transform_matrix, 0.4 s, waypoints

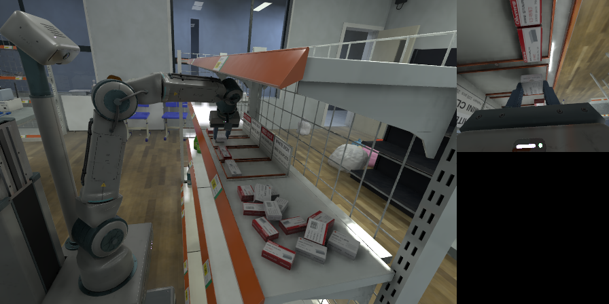R 461 286 999, -1 50 -87, -100 0 1, 39. Base. Camera 291 -560 1280, 22 90 -38, 98 -21 5
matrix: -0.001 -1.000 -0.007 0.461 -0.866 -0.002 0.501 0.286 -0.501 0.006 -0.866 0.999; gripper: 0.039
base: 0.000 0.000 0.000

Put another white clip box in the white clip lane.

matrix: -0.002 -1.000 -0.006 0.462 -0.866 -0.001 0.501 0.288 -0.501 0.007 -0.866 0.984; gripper: 0.029
